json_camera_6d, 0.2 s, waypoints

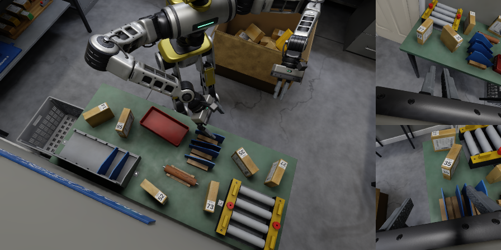R 119 -6 876, 61 53 59, -37 85 -38, 110. L 376 -119 896, -20 92 34, -97 -24 6, 14. Base. Camera 987, 4 -39 -92
{"right": {"position": [0.119, -0.006, 0.876], "rotation": [0.702, -0.010, -0.712, -0.370, 0.849, -0.377], "gripper": 0.110}, "left": {"position": [0.376, -0.119, 0.896], "rotation": [-0.137, 0.315, -0.939, -0.969, -0.238, 0.062], "gripper": 0.014}, "base": [0.000, 0.000, 0.000]}

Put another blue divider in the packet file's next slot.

{"right": {"position": [0.114, -0.005, 0.876], "rotation": [0.700, -0.003, -0.714, -0.380, 0.845, -0.376], "gripper": 0.110}, "left": {"position": [0.372, -0.116, 0.894], "rotation": [-0.142, 0.314, -0.939, -0.968, -0.244, 0.064], "gripper": 0.014}, "base": [0.000, 0.000, -0.001]}
